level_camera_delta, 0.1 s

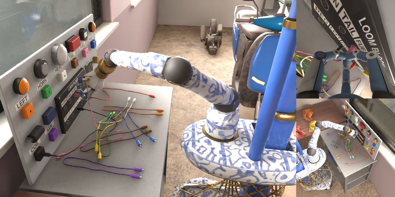R -298 597 1024, -62 78 9, -21 -27 94, 0, tips 0 -6 133, 7 4 130, -6 6 134. Base. Camera 742, 0 51 86, 100 -1 0

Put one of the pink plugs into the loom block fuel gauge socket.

R491500501501500502509t500517486i485491486m521486479
